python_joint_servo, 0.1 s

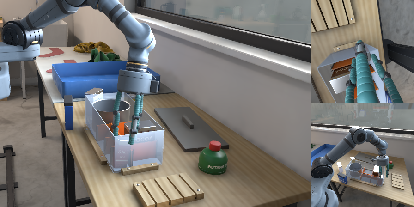R joints -12 58 49 80 -37 60 11, 470 -340 113, -19 -20 -96, -83 -49 26, 57. Torso joints 782. Base. Camera 166 -1205 554, 39 86 -34, 92 -39 5
arm.servo_j([-0.218, 1.007, 0.862, 1.404, -0.642, 1.044, 0.191])
arm.gripper.move(0.057)
torso.move(0.782)
base.move(0.000, 0.000, 0.000)

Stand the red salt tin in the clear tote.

arm.servo_j([-0.210, 0.993, 0.842, 1.400, -0.644, 1.074, 0.176])
